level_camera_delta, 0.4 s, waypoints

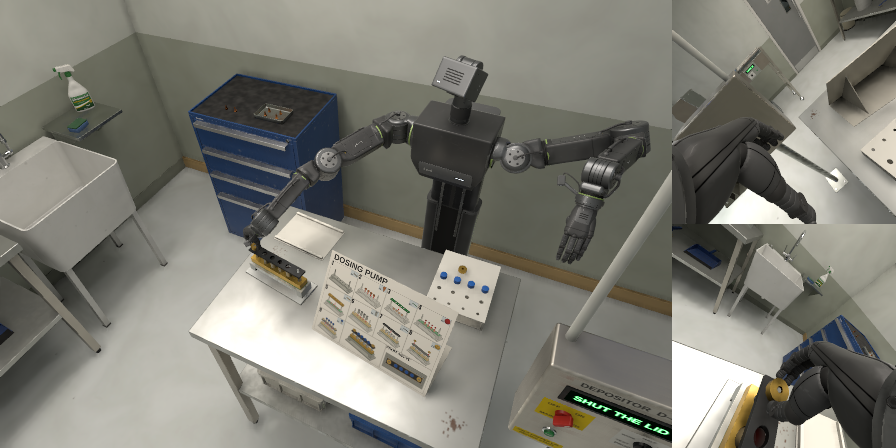R -357 1161 1027, 0 100 -1, -69 1 72, 28, tips 11 19 104, 19 59 105, 4 59 106, -9 36 47, -18 35 43. L 556 894 753, 0 100 0, 50 0 87, 81, tips 13 10 103, 18 -89 104, 3 -90 105, -11 -90 102, -24 -88 86. Base. Camera 2197, -4 72 69, 100 5 0

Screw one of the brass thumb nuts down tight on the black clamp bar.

R500500500500500500513t501494500i501507500m501507499r500498506l501498506 L500500500
